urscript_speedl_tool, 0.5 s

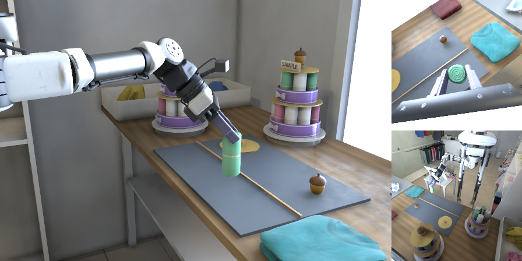R 82 268 801, 66 75 -2, -1 -1 -100, 41. Base. Camera 449, 0 31 95, 100 0 0

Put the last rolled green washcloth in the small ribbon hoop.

speedl(in_tool([0.004, -0.208, -0.104, -0.02, -0.01, 0.03]), a=5)
rq_move(186)
set_base([0.000, 0.000, 0.000])
